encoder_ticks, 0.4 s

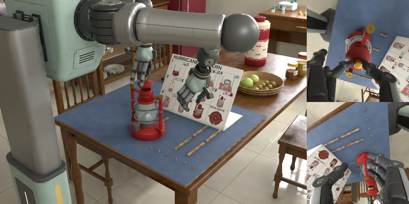R joints 92 74 -110 123 -54 -1 -25, 431 -268 264, 13 35 -93, -94 34 0, 46, tips 0 -33 145, 23 31 147, 0 31 146, -23 31 147. L joints 102 8 -112 101 -70 9 17, 459 3 292, -3 3 -100, 96 26 -2, 14, tips 0 17 144, 23 -79 145, 0 -15 146, -23 -78 145. Torso joints 889. Base. Camera -565 -956 863, 67 60 -44, 66 -75 -3
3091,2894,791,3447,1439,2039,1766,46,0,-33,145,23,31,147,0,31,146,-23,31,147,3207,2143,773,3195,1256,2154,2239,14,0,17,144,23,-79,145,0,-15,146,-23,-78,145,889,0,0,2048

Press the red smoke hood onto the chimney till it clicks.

3091,2894,791,3447,1439,2039,1766,46,0,-33,145,23,30,147,0,31,146,-23,31,147,3202,2146,771,3199,1262,2143,2240,0,0,5,140,23,-79,145,0,4,138,-23,-78,145,889,0,0,2048
